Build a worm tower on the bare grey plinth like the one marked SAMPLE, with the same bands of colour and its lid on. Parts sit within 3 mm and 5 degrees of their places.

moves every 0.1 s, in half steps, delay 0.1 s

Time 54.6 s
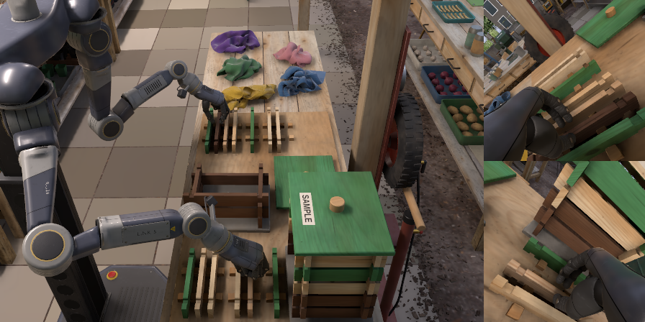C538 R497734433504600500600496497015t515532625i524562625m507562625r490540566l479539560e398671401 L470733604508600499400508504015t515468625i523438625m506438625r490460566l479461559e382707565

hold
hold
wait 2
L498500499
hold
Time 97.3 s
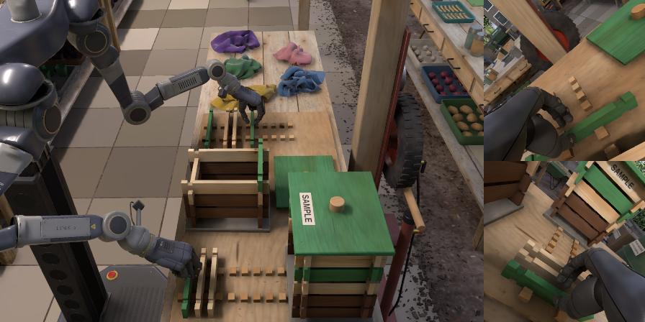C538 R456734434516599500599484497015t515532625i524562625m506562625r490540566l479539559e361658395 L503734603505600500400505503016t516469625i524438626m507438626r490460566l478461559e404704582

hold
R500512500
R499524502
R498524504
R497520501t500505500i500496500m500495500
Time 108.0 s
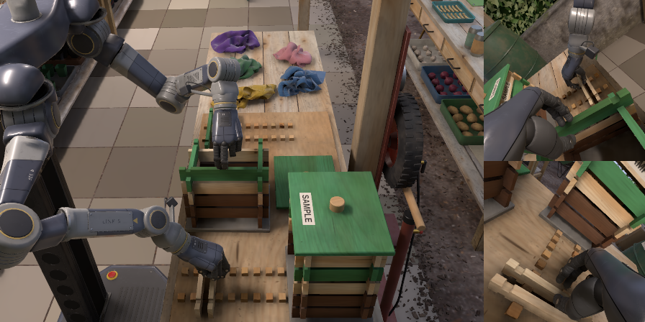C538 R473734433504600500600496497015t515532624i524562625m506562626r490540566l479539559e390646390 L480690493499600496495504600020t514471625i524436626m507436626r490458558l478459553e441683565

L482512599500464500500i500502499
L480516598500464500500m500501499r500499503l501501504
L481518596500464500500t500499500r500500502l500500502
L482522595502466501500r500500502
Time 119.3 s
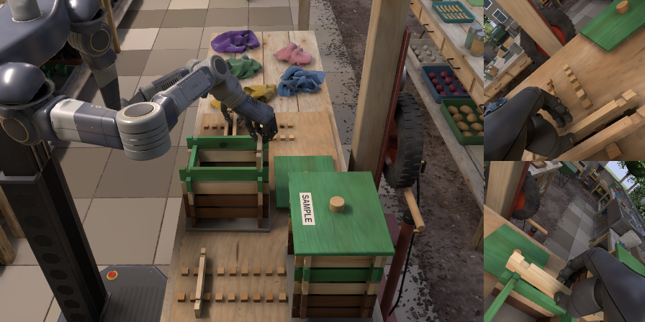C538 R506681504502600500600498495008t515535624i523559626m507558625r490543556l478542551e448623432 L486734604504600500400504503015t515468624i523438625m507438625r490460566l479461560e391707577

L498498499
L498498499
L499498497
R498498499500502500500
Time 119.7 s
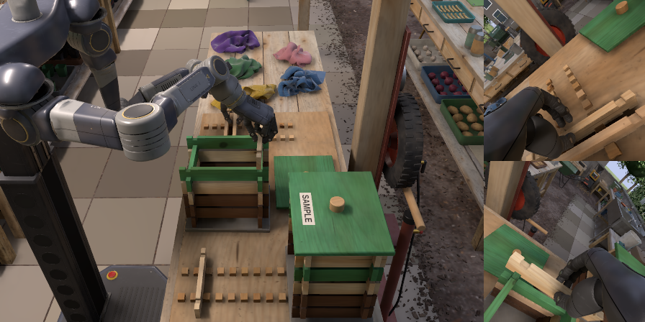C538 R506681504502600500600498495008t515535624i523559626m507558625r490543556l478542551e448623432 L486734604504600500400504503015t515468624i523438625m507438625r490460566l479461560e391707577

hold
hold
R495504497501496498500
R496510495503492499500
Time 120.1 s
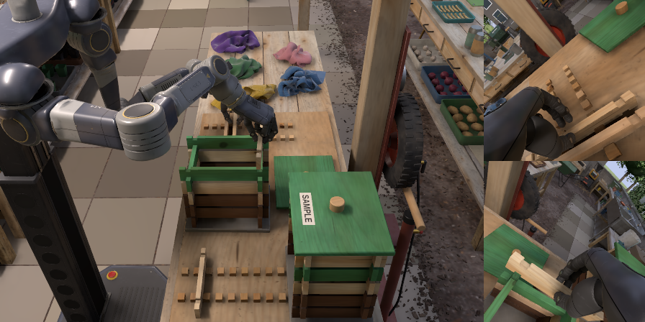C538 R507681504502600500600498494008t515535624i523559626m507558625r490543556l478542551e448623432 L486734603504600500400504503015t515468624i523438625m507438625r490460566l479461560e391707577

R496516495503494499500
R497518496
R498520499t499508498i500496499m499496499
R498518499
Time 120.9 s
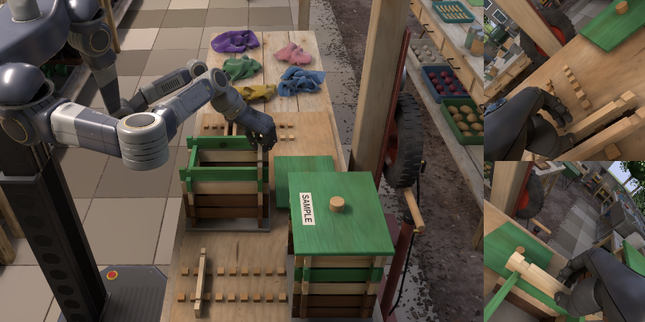C538 R506688503503600501600498498008t515535624i524559626m506558626r490543556l478542551e447627430 L486734603504600500400504503015t515468624i523438625m507438625r490460566l479461560e391707577

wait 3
Rt500506498i500497499m500497499
R498498499t500502500i500499500m500499500
Rt500499500i500501500m500501500
R498494499t500498500i500502500m500502500
R496482498t500497500i500504500m500504500
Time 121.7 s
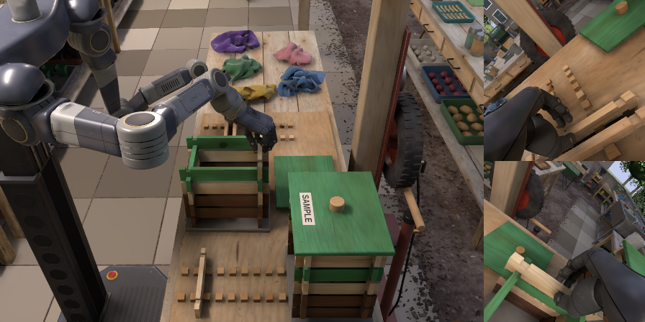C538 R506688503502600501600498498011t515534625i524560626m506559626r490543556l478542551e447626430 L486734603504600500400504503015t515468624i523438625m507438625r490460566l479461560e391707577

R493466492t500496500i500505500m500504500
R478458468t500496500m500505500r500498504l500499502
R462460439t500501500i500499500m500500499r500499503l501498505e462474439
R450480418t500502500r500498507l500499504e448480426
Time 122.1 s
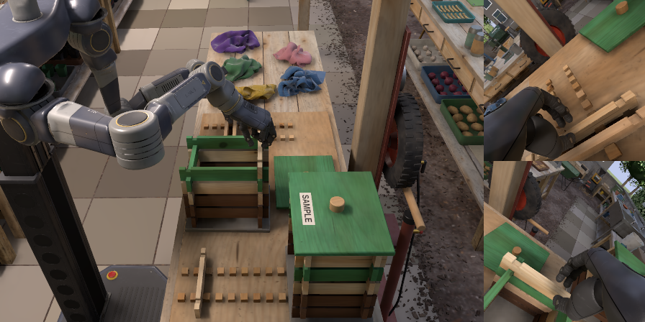C538 R503681498503600501600497498020t515530625i524564626m506564626r490542558l478541553e445624427 L486734603504600500400504503015t515468624i523438625m507438625r490460566l479461560e391707577

R445506411e440498421
R446530413r500500504l500500502e437512426
R449544417r500500502e435520435
R451554420498500499500r500500502l500500502e432522440
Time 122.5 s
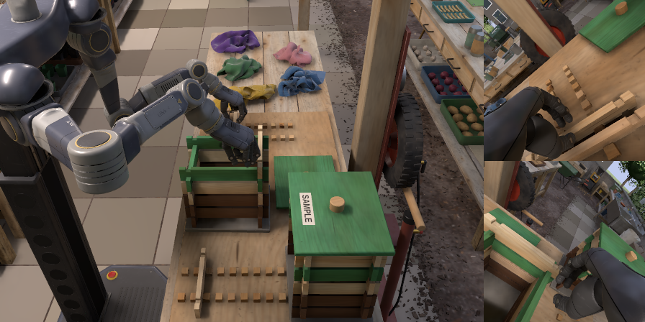C538 R492684479503600502600497498015t515532625i524562626m506562625r490541564l478540557e432622410 L486734603504600500400504503015t515468624i523438625m507438625r490460566l479461560e391707577

R451560425
R454564429
R456566429498502499500l501500501
R456570429e430532466
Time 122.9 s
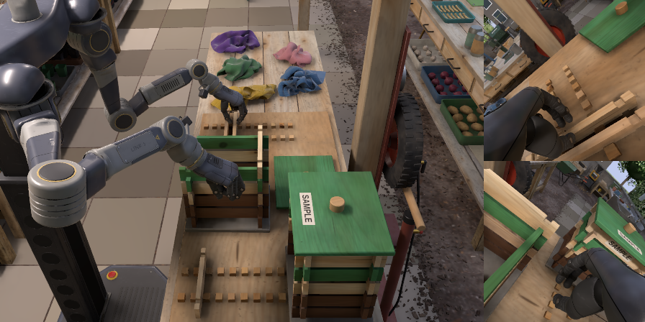C538 R482697462504600501600496498015t515532625i524562626m506562625r490540566l478540558e416629397 L486734603504600500400504503015t515468624i523438625m507438625r490460566l479461560e391707577

R458572433
R459574436l500499501
R461576437
R460578438498500499500e430540491
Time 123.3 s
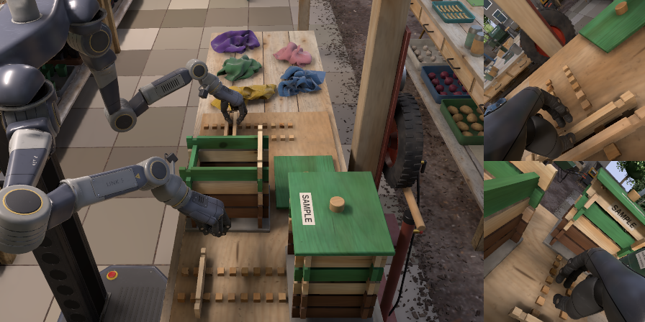C538 R473714447504600500600496497015t515532625i524562626m506562625r490540566l479539559e399637390 L486734603504600500400504503015t515468624i523438625m507438625r490460566l479461560e391707577

R463578442e437538496
R469574452e452538502
R476562465e464534504 L497500501
R485534481e480520503
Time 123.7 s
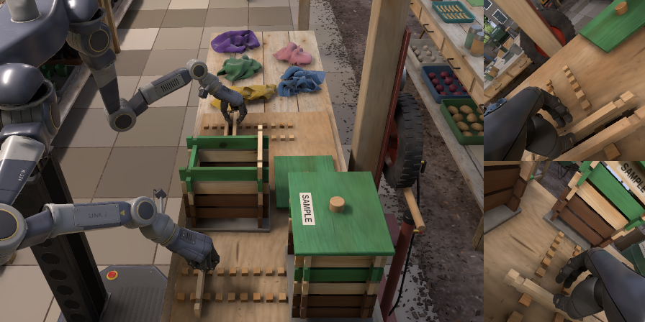C538 R466731436505600500600495497015t515532625i524562626m506562625r490540566l478539560e384646389 L486734603504600500400504503015t515468624i523438625m507438625r490460566l479461560e391707577

R494510495e493506501
Re504498500
hold
R500498500
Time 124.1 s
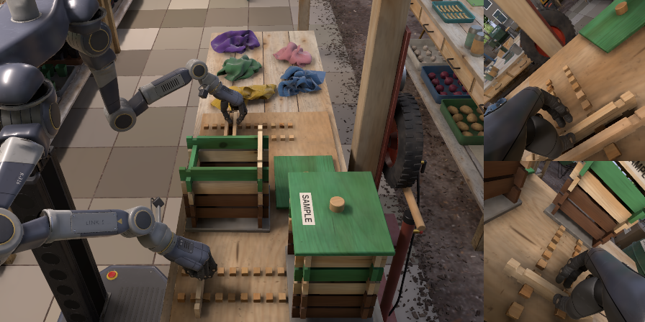C538 R465734434505600500600495497015t515532625i524562626m506562625r490540566l478539560e382648390 L486734603504600500400504503015t515468624i523438625m507438625r490460566l479461560e391706577

R500500500
R498512499501502498500
R497524501
R497524501
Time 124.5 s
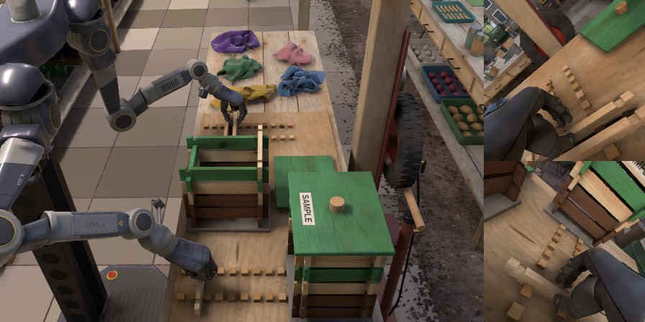C538 R465736434505600500600495496015t515532625i524562626m506562625r490540566l478539560e381650390 L486734603504600500400504503015t515468624i523438625m507438625r490460566l479461560e391707577

R499518502t500505500i500494500m500496500
R499510502t500506500i500493500m500495500
Rt500506500i499493500m500495500
R497500501t500502499i499496499m500499500
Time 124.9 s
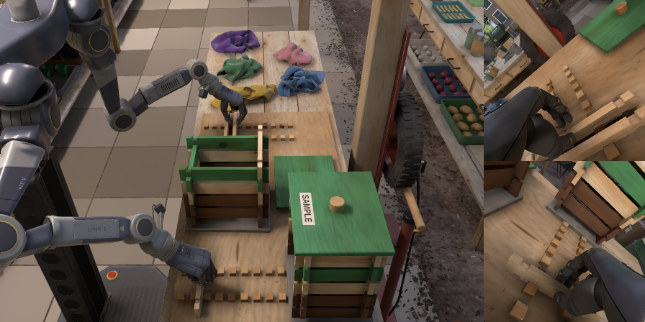C538 R465740434505600500600495496009t515535625i525558627m506559626r490540566l478539560e381654391 L486734603504600500400504503015t515468624i523438625m507438625r490460566l479461560e391707577

R496496503t501507498i499495498m500498499l501500499
R496476503t501511496i499493497m500496498r500500497l501500497
R499450502
R498424504r500500497l501500497e511438488
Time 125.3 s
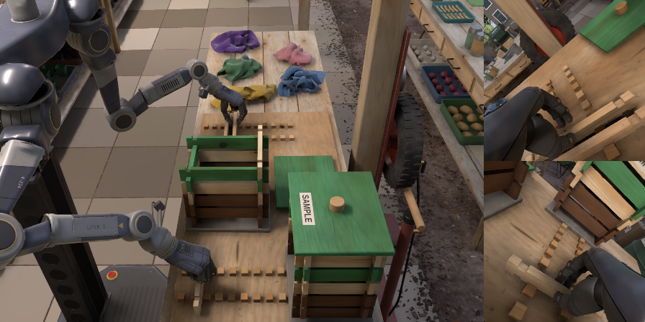C538 R465736434505600500600495496008t515535625i525558626m506558625r490540564l479539558e381652390 L486734603504600500400504503015t515468624i523438625m507438625r490460566l479461560e391707577

R497406510i498494498r500500497l501500497e512418486
R497398514t502510497m500496498e515412492
R499398520500502500500r500500497l500500498e515412497 Le502500501
R497402528e517412502
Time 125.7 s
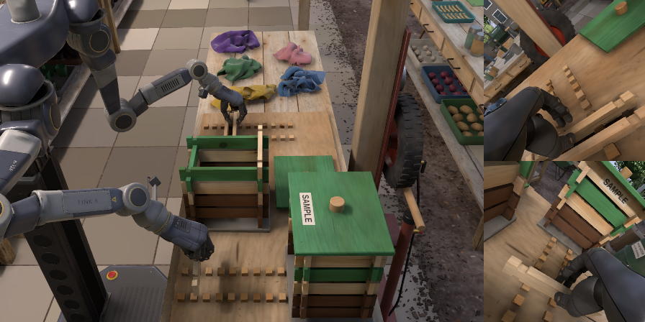C538 R465716436505600500600495496008t514535625i524557626m506559625r490540561l479539555e382636388 L486734603504600500400504503015t515468624i523438625m507438625r490460566l479461560e391707577

R495404536r500501497l500501498
R495408545
R495414554e527452514
R494422564r499501499l500501499e536484510
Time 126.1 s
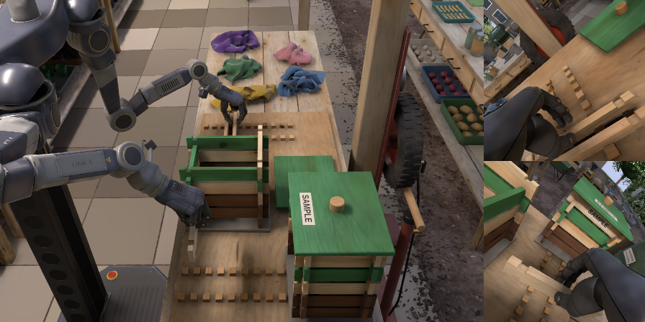C538 R464695445505600500600495495008t514535625i524557626m506559625r490541558l479540552e386618389 L486734603504600500400504503015t515468624i523438625m507438625r490460566l479461560e391707577

R492430572e551508506
R491442581501502503500e579524512
R492452588r500501499l500501499e602526521
R491464595e617516540
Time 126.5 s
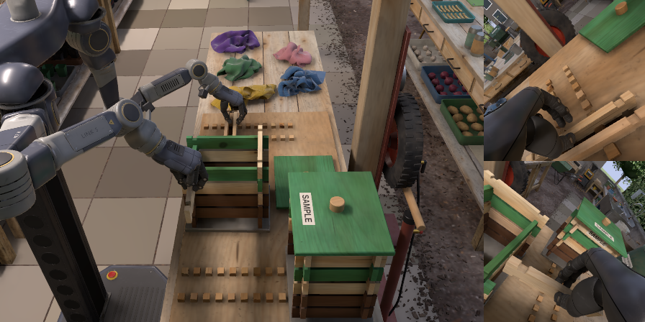C538 R462680462504600500600496495008t514535625i524557626m506559625r490542557l478541552e397618391 L486734603504600500400504503015t515468624i523438625m507438625r490460566l479461560e391706577

R489472598
R488484600
R489494603e617484595
R489504603e606488605
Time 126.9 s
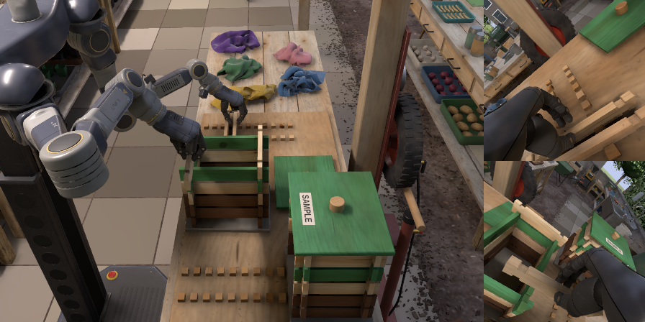C538 R461675483504600500600496495008t514535625i524557626m506559625r490542556l478542551e424618404 L486734603504600500400504503015t515468624i523438625m507438625r490460566l479461560e391707577

R489514598e589500610
R490522585500500500500e569510597
R491526565e548514577
R494518533
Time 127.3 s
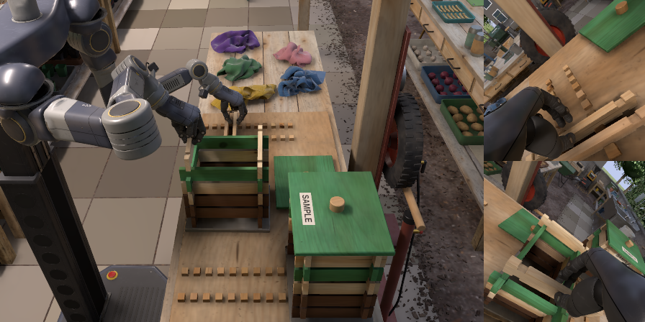C538 R459679503504600499600496494008t514535625i524557626m506559625r490542556l478542551e444618427 L486734603504600500400504503015t515468624i523438625m507438625r490460566l479461560e391707577

hold
R496498498
hold
R496498498
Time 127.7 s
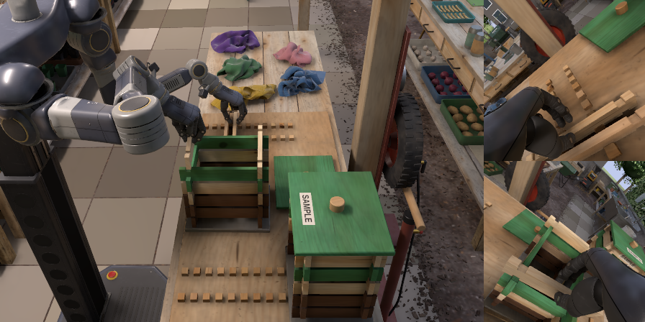C538 R459681506504600500600496494008t515535625i524557626m506559625r490542556l478542551e447619432 L486734603504600500400504503015t515468624i523438625m507438625r490460566l479461560e391707577

R497502496504506502500
R497506494505510503500
R497514494
R496518495
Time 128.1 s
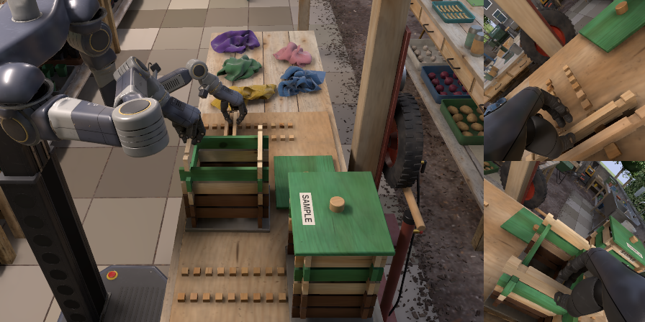C538 R458682505502600502599498490008t515535625i524557626m506559625r490542556l478542551e447620432 L486734603504600500400504503015t515468624i523438625m507438625r490460566l479461560e391707577

R496520498
R497518501
R497516501
R497512501
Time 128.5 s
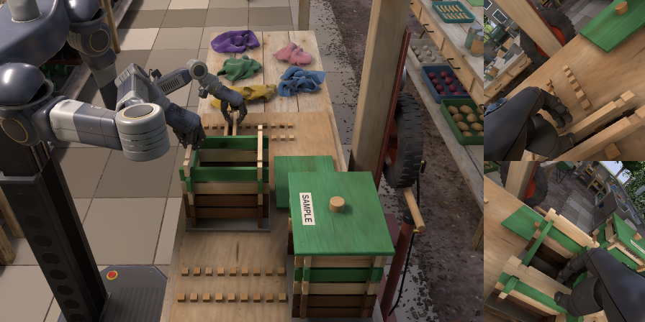C538 R458686505502600502599498490008t515535625i524557626m506559625r490542556l478542551e448623432 L486734603504600500400504503015t515468624i523438625m507438625r490460566l479461560e391707577

hold
hold
hold
Rt501505499i500497499m500498499 L498512499
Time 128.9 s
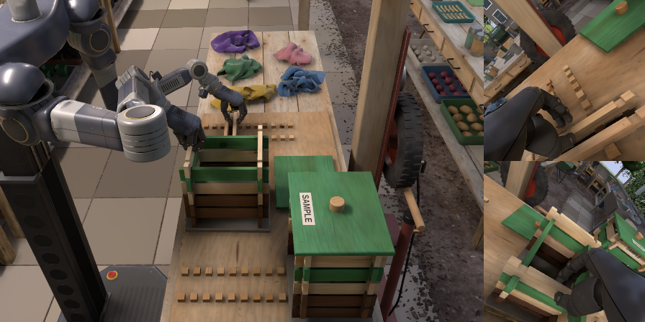C538 R458688505502600502599498490008t515535625i524557626m506559625r490542556l478542551e448624432 L486734603504600500400504503015t515468624i523438625m507438625r490460566l479461560e391707577

Rt499500500i500499500m500499500 L499526502
R498498499t500499500i500502500m500501500 L497526501
R498494499t500498500i499503500m500503500 L498520499t500496500i500504500m500504500
R496482498t500497500i500504500m500504500e496482498 L499512497t500495500i500505500m500505500
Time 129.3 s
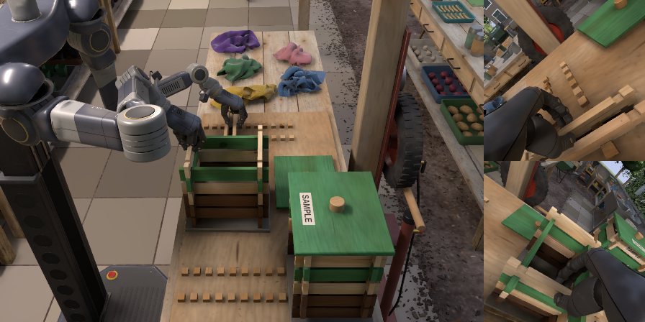C538 R458687506502600502599498490011t514533625i524559626m506560626r490542556l478542551e448624432 L486739604504600500400504503015t515468624i523438625m507439625r490460566l479461560e390707576

R497472492500498500500t501495500i500507500m500506500r500499502l500499501 L497502496t500495500i500506500m500505500
R502472465500488500500m500503500r500497503l501497503 Lt500499500i500501500m500501500
R506476436499476502500i500503500r500499506l500499504 L496494498t501494498i500502499m499502499r500500499l500500499
R508480416499468502500i500500499r500499504l500499503 L497472492t501490497i499504498m499504498r500500497l500500497
